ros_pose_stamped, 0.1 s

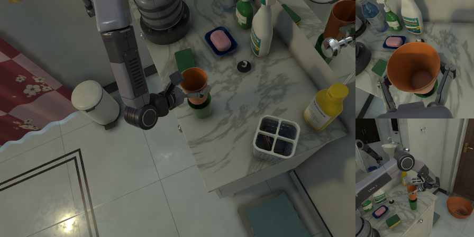R 417 -14 999, -39 78 -49, 89 46 1, 70. Camera 764 -73 1597, -41 -4 -91, 35 92 -20
pose: {position: {x: 0.4173, y: -0.0143, z: 0.9987}, orientation: {x: -0.447, y: -0.739, z: -0.266, w: 0.428}}
gripper: {position: 0.0698}

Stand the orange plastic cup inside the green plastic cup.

pose: {position: {x: 0.4163, y: -0.0142, z: 0.9757}, orientation: {x: -0.446, y: -0.740, z: -0.267, w: 0.427}}
gripper: {position: 0.0590}
